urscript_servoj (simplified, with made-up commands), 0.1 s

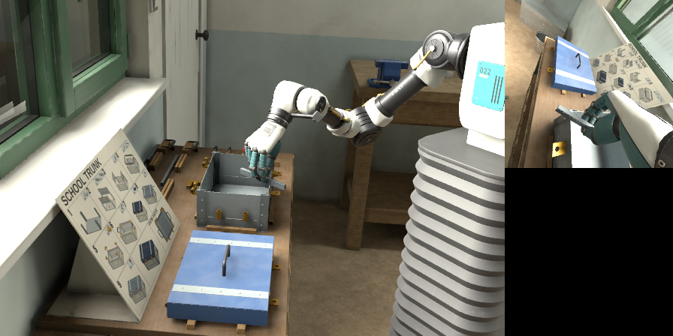R joints 11 36 115 40 -80 -3, 484 -344 169, 5 -5 -100, 95 31 3, 4, tips 15 38 124, 24 56 126, 6 57 125, -10 38 59, -21 38 54. Torso joints 359. Base. Camera 1339 761 765, -55 -74 -38, -81 58 4
servoj([0.1998, 0.6363, 2.0036, 0.7007, -1.3984, -0.0512])
rq_move(245)
set_thumb([0.015, 0.038, 0.124])
set_index([0.024, 0.056, 0.126])
set_middle([0.006, 0.057, 0.125])
set_ring([-0.010, 0.038, 0.059])
set_little([-0.021, 0.038, 0.054])
set_torso([0.359])
set_base([0.000, 0.000, 0.0000])

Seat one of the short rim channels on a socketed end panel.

servoj([0.3304, 0.6380, 1.8234, 0.8914, -1.3995, -0.3031])
rq_move(255)
set_thumb([0.018, 0.054, 0.118])
set_index([0.022, 0.047, 0.122])
set_middle([0.006, 0.050, 0.122])
set_little([-0.020, 0.038, 0.054])
